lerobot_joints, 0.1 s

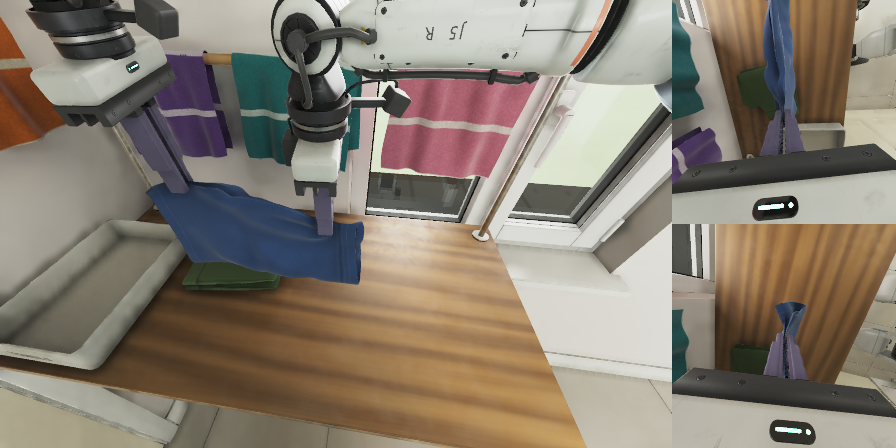R joints 117 7 -101 83 -69 86 -13, 464 17 187, 10 -1 -99, -99 7 -10, 5. L joints 126 44 -104 93 -68 96 -47, 478 234 261, 11 -1 -99, -99 7 -11, 5. Torso joints 272. Base. Head 0 42. Camera 154 0 468, 74 0 -67, 0 -100 0
{"right_j1.pos": 116.6, "right_j2.pos": 7.3, "right_j3.pos": -100.8, "right_j4.pos": 82.8, "right_j5.pos": -68.5, "right_j6.pos": 85.5, "right_j7.pos": -13.3, "right_grip.pos": 4, "left_j1.pos": 126.4, "left_j2.pos": 44.4, "left_j3.pos": -103.5, "left_j4.pos": 93.2, "left_j5.pos": -67.7, "left_j6.pos": 96.3, "left_j7.pos": -46.5, "left_grip.pos": 4, "t1.pos": 272.1, "forward.pos": 0.0, "left.pos": 0.0, "turn_left.pos": 0.0, "pan.pos": 0.0, "tilt.pos": 42.0}

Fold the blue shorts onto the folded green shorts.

{"right_j1.pos": 116.6, "right_j2.pos": 7.3, "right_j3.pos": -100.8, "right_j4.pos": 82.8, "right_j5.pos": -68.6, "right_j6.pos": 85.5, "right_j7.pos": -13.2, "right_grip.pos": 0, "left_j1.pos": 126.5, "left_j2.pos": 44.4, "left_j3.pos": -103.5, "left_j4.pos": 93.2, "left_j5.pos": -67.7, "left_j6.pos": 96.4, "left_j7.pos": -46.5, "left_grip.pos": 5, "t1.pos": 272.1, "forward.pos": -0.1, "left.pos": 0.0, "turn_left.pos": 0.0, "pan.pos": -0.1, "tilt.pos": 42.0}
